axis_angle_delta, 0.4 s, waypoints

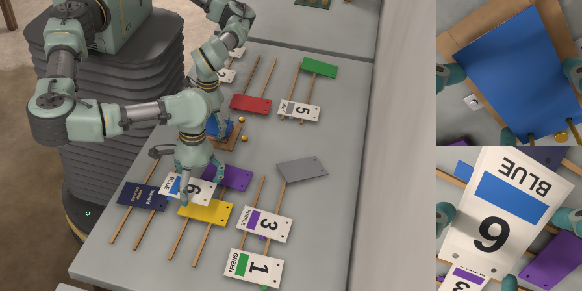R 439 -411 91, 1 0 -100, 2 100 0, 97, tips 0 -63 146, 45 26 147, -47 28 146. L 384 -150 37, 0 0 -100, -1 100 0, 95, tips 0 62 146, 45 -27 147, -44 -27 147. Base. Camera 717 -1149 968, -21 69 -69, 95 30 2

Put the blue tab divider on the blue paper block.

right position: -0.3 2.1 0.1; rotation: 0.82 0.51 0.26 0.2; gripper: 9.5; thumb: 0.0 0.2 0.0; index: 0.0 -0.1 0.0; middle: 0.1 -0.1 0.0
left position: 0.0 0.0 0.2; rotation: 0.65 -0.76 -0.03 0.1; gripper: 9.4; index: 0.1 0.1 0.0; middle: 0.1 0.1 0.0
base: 0.0 0.0 0.0
